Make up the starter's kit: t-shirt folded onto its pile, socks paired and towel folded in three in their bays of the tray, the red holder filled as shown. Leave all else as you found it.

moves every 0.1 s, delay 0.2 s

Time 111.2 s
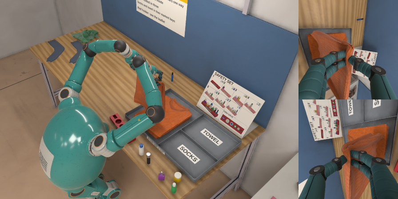C543 R516759574547582533433558453004t500490643i512511645m488511645e509742489 L489759612547582533567442547002t500508643i512489645m488489645e407744635

B507483509
B506485508
B505486507
B505488506
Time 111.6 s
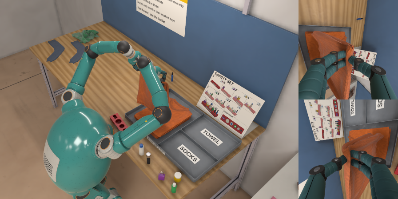C543 R522759573546582535435558451004t500490643i512511645m488511645e517742488 L493759610546582535565442549002t500508643i512489645m488489645e411744630

B505490505
B504491505
B503493504
B502495503
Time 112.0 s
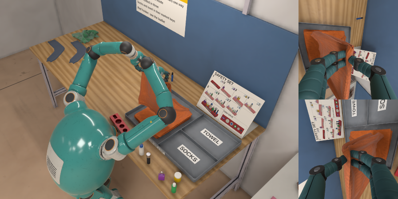C543 R526759572545582535435558450004t500490643i512511645m488511645e522742487 L497759609545582535564442551002t500508643i512489645m488489645e414744627

B501496502
hold
hold
hold
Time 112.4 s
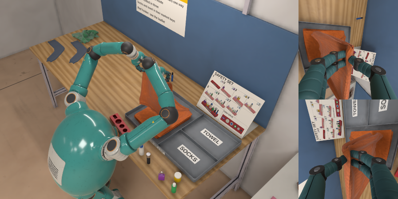C543 R527759572545582536436558449004t500490643i512511645m488511645e525742486 L498759608545582536564442551002t500508643i512489645m488489645e415744626

hold
hold
hold
hold
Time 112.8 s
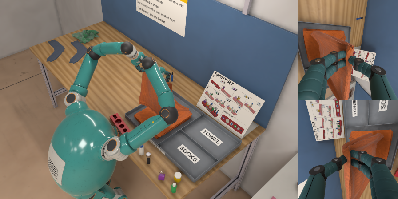C543 R527759572545582536436558449004t500490643i512511645m488511645e525742486 L497759608545582536564442551002t500508643i512489645m488489645e415744626

hold
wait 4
R504500503 L503500503
R508500507500500499500 L508500507
R512501511501500499500 L513501511501500499500
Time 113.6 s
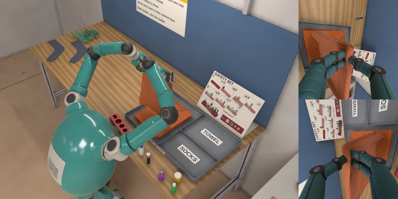C543 R527759572545582536436558449004t500490643i512511645m488511645e525742486 L498759608545582536564442551002t500508643i512489645m488489645e415744626

R516501514501500499500 L515501514
R518501515501500498500 L517501515502500498500
R518501515 L518501515
R518502515502500498500 L518501515501500498500
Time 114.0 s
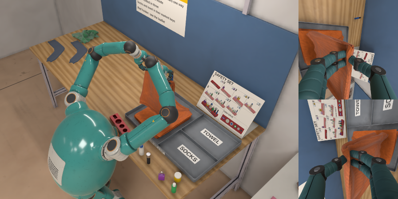C543 R532760576546581536436559450004t500490643i512511645m488511645e525743489 L503760613546581536563442551002t500508643i512489645m488489645e418745626

R519502515502500498500 L518501516501500498500
R519502516502499498500 L518502516502500498500
R518502516 L518502516
R518502515501500498500 L518502515501500498500
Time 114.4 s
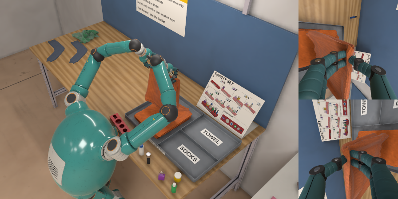C543 R540760583548579538438561451004t500490643i512511645m488511645e525745494 L511760619548579538562439550002t500508643i512489645m488490645e421747625

R518502515501500498500 L518502515502500498500
R519503515502500498500 L518503515
R518503515502500498500 L518503515501500498500
R518503514502500498500 L518503515501500498500
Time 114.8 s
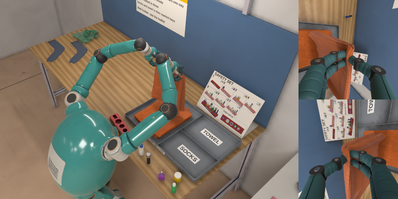C543 R548761590549578539439563451004t500490643i512511645m488511645e525747499 L519761626550577539561437548002t500508643i512489645m488490645e426749624

R518503515501500498500 L518503515502500498500
R518503515501500498500 L518503515502500498500
R518503515502500498500 L518503515502500498500
R519504514502500497500 L518503515502499498500
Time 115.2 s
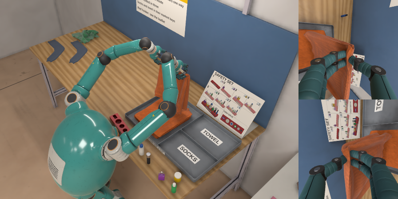C543 R557762596551576541441565453004t500490643i512511645m488511645e524749504 L527762633551576541559435547002t500508643i512489645m488490645e431751622

R520504515502500497500 L519505515502500497500
R520505516502500497500 L519506516502500497500
R520507516502500497500 L519506517502500497500
R519508515502500497500 L519506515502500497500
